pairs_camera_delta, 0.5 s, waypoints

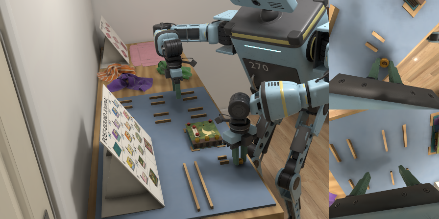R 55 -79 1635, 9 89 44, 14 43 -89, 80. L 262 174 1255, 10 89 44, 85 -30 43, 23. Base. Camera 763, -9 -89 -44

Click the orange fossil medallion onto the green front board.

R: position x=+0 y=+0 z=+0 | L: position x=-25 y=-56 z=+28 grip=-10 | base forward=+0 left=+0 turn_left=+0.0
